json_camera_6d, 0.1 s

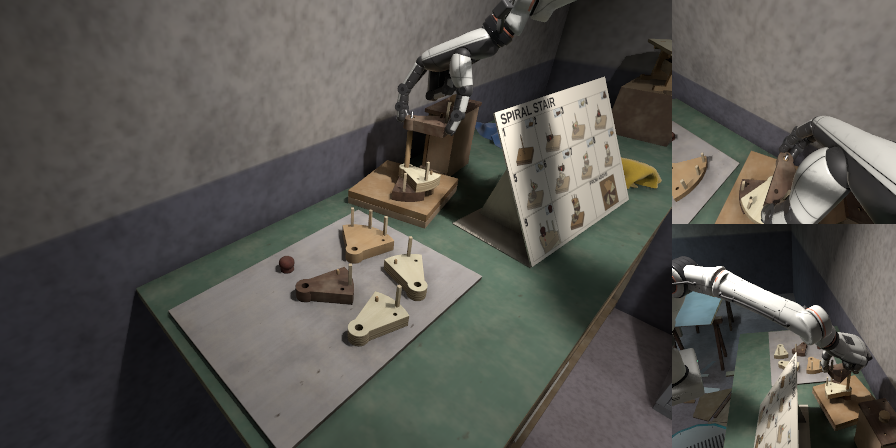R 198 -225 842, -19 91 37, -76 -38 53, 91, tips 21 12 177, 34 124 178, 8 124 178, -15 61 79, -31 59 72. Base. Camera 1349, -1 -83 -56
{"arm": {"position": [0.198, -0.225, 0.842], "rotation": [-0.621, 0.174, -0.764, -0.759, -0.376, 0.532], "gripper": 0.091, "thumb": [0.021, 0.012, 0.177], "index": [0.034, 0.124, 0.178], "middle": [0.008, 0.124, 0.178], "ring": [-0.015, 0.061, 0.079], "little": [-0.031, 0.059, 0.072]}, "base": [0.000, 0.000, 0.000]}

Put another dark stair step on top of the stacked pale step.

{"arm": {"position": [0.197, -0.191, 0.864], "rotation": [-0.620, 0.172, -0.765, -0.760, -0.373, 0.532], "gripper": 0.075, "thumb": [0.022, 0.033, 0.176], "index": [0.031, 0.112, 0.178], "middle": [0.010, 0.113, 0.177], "ring": [-0.015, 0.061, 0.079], "little": [-0.030, 0.059, 0.073]}, "base": [0.000, 0.000, 0.000]}
